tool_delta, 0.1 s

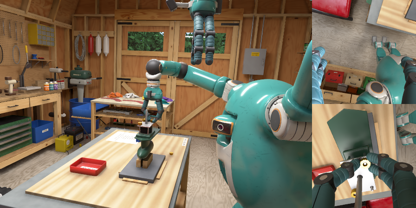R -6 246 1016, 1 100 -1, 91 -1 -40, 11, tips 0 -15 146, 12 12 146, -12 15 147. L 99 -19 542, 0 100 0, 4 0 100, 126, tips 0 75 145, 12 -74 147, -12 -74 147. Base. Camera 485, 1 17 99, 100 -5 0

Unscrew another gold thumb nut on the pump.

R499504500500500524506t500497500i500505500m500504500 L500500500 B500500500
